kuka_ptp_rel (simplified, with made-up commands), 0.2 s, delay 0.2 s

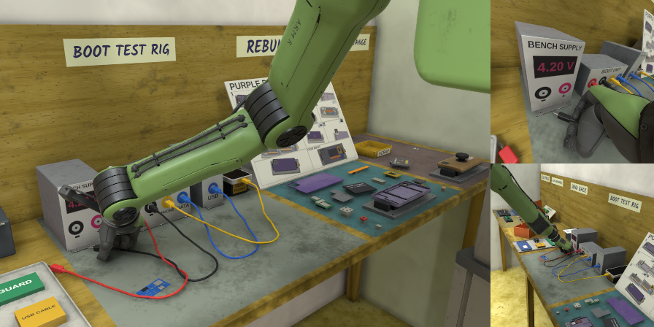R joints -10 41 75 -71 133, 323 -589 -4, 31 -17 -94, -52 -86 -1, 5, tips 18 32 106, 18 61 108, 7 43 74, -10 41 66. Torso joints 810. Base. Camera 361 175 426, -38 -87 -32, -92 40 0

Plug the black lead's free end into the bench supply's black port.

PTP_REL {A1 -0.03, A2 -0.03, A3 -0.22, A4 0.24, A5 -0.01}
GRIP(9.0)
